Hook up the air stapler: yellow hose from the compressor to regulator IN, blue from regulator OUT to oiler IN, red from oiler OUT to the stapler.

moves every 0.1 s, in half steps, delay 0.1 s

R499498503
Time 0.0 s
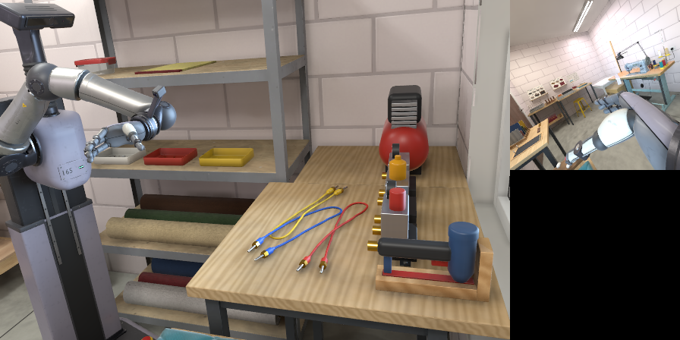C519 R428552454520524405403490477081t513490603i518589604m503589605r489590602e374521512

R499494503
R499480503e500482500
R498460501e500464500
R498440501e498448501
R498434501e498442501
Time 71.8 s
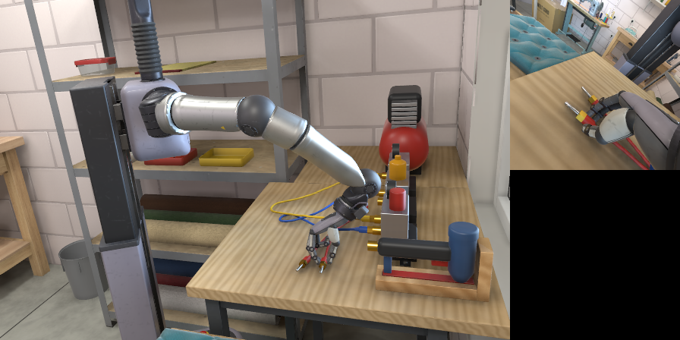C519 R532634469495596472404503529011t513529604i520552605m505553605r492534553e500547477

R496444502r500500498
R498452501r500500498
Rr500500498
R498486501
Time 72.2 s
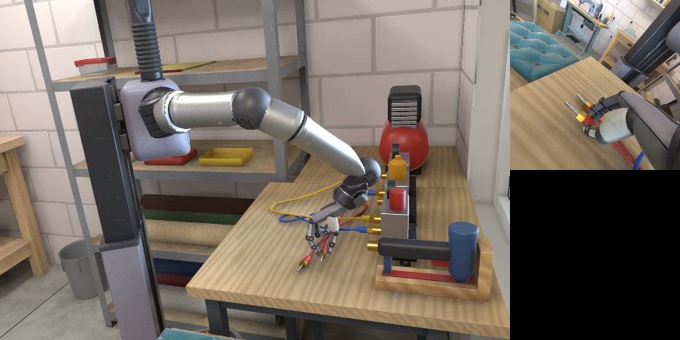C519 R532627469495596472404504529011t512529604i520552605m506553605r492534551e498542475

Rr500500498
hold
hold
Rr500501499
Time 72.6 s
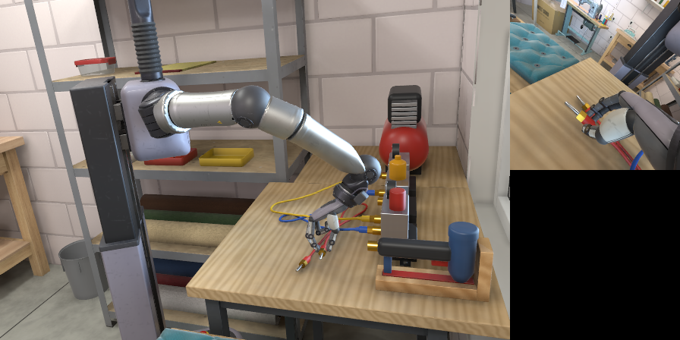C519 R532626469495596472404504529011t512529604i520552605m506553605r492534548e498541475

hold
R497496504500498500500
R498474519499490498500
R498450539501478497500r500501499e495454503
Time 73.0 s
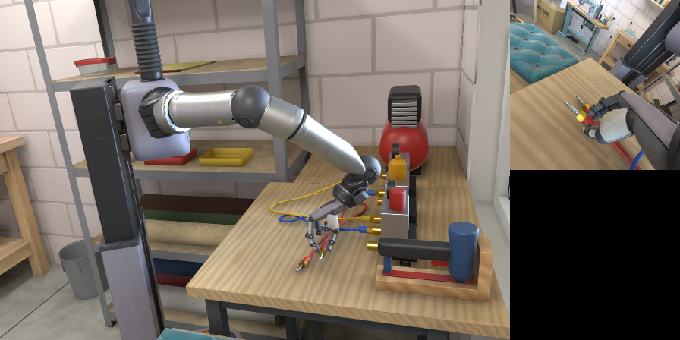C519 R532626469495596472404503529011t512529604i520552605m506553605r492535548e498541475

R497440551501464497500
R497446555500454496500
R496460549500450496500
R496474545502448495500
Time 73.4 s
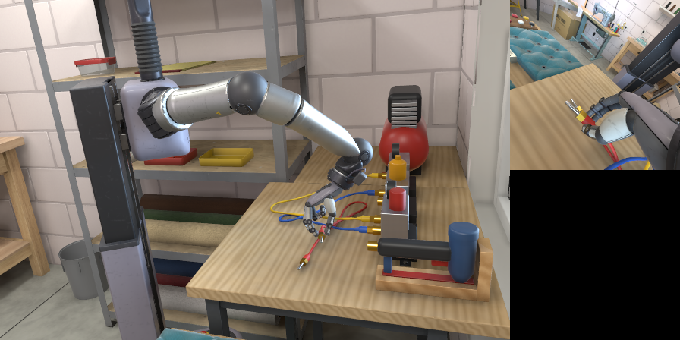C519 R532618476502596472401505511011t512529604i520552605m506553605r492536547e497534475

R496482540503446496500m499493497
R496486540503444496500t501514495i499492497m499492496
R499488541503444496500t501513496m499493497
R500488543503446496500t501514495m500492496
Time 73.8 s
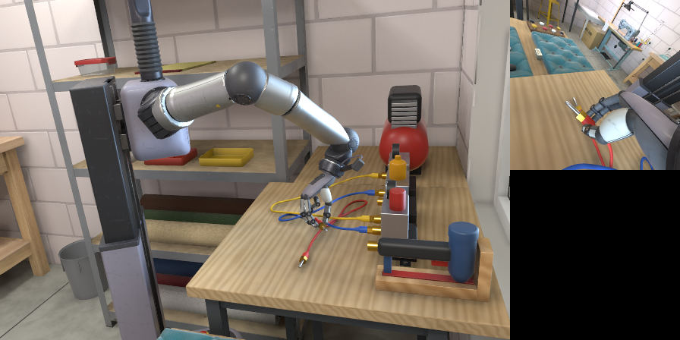C519 R532615483513596475402508479011t512529604i520552605m505553605r492536547e496528477

R501490546503446496500t501513496i499494498m500493497
R506490551504446495500t502515495i499493498
R509492556504446495500t502517494i498492498m499492497
R514494562504446495500t502515495i499493498m499493497
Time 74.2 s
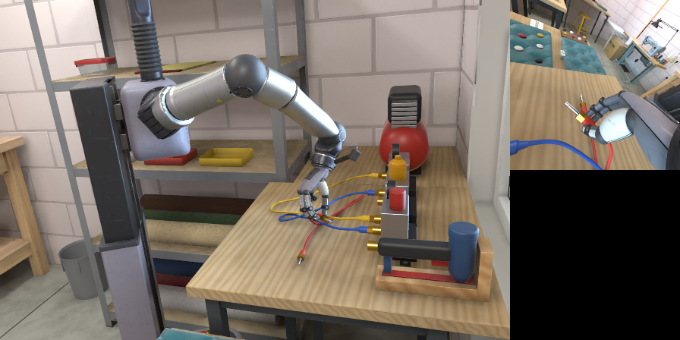C519 R533614490521596482412510453011t512529604i520552605m505552605r492536547e496525479

R518496570506446495500t501513496i499494498m500493497
R523496576506444495500
R529498582507444496500t501512496m500494497
R534500588507446496500t502514495i499493498m499493497
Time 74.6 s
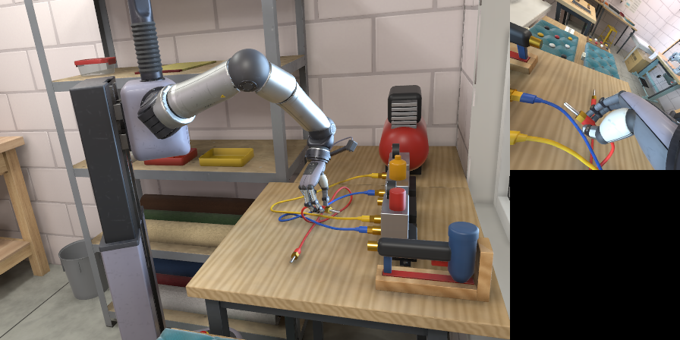C519 R537613501527596492430514430011t511528604i520551605m506553605r492536547e499523484

R543502593510446497500t502512496i499495498m499494497
R551504595512446496500
R561508597512448496500
R568512593513452498500
